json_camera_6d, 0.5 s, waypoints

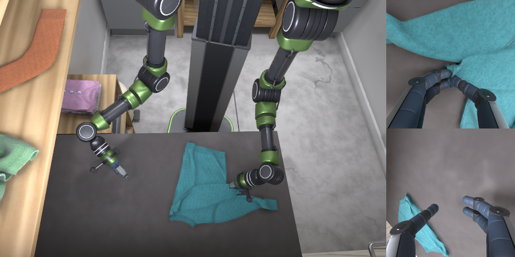R -299 189 1104, 25 65 72, -68 -41 61, 45, tips 0 -32 146, 12 31 147, -12 30 146. L 205 265 1171, -7 42 91, -100 3 -9, 0, tips 0 7 143, 12 -7 145, -12 -7 145. Base. Camera 1186, 7 -42 -91
{"right": {"position": [-0.299, 0.189, 1.104], "rotation": [-0.689, 0.641, -0.339, -0.680, -0.410, 0.608], "gripper": 0.045, "thumb": [0.000, -0.032, 0.146], "index": [0.012, 0.031, 0.147], "middle": [-0.012, 0.030, 0.146]}, "left": {"position": [0.205, 0.265, 1.171], "rotation": [0.060, 0.909, -0.412, -0.996, 0.027, -0.087], "gripper": 0.000, "thumb": [0.000, 0.007, 0.143], "index": [0.012, -0.007, 0.145], "middle": [-0.012, -0.007, 0.145]}, "base": [0.000, 0.000, 0.000]}

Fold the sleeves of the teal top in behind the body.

{"right": {"position": [-0.299, 0.189, 1.104], "rotation": [-0.689, 0.641, -0.338, -0.680, -0.410, 0.608], "gripper": 0.045, "thumb": [0.000, -0.031, 0.146], "index": [0.012, 0.030, 0.147], "middle": [-0.012, 0.030, 0.146]}, "left": {"position": [0.202, 0.252, 1.146], "rotation": [0.060, 0.909, -0.412, -0.996, 0.026, -0.087], "gripper": 0.000, "thumb": [0.000, 0.001, 0.141], "index": [0.012, -0.003, 0.144], "middle": [-0.012, -0.002, 0.143]}, "base": [0.000, 0.000, 0.000]}
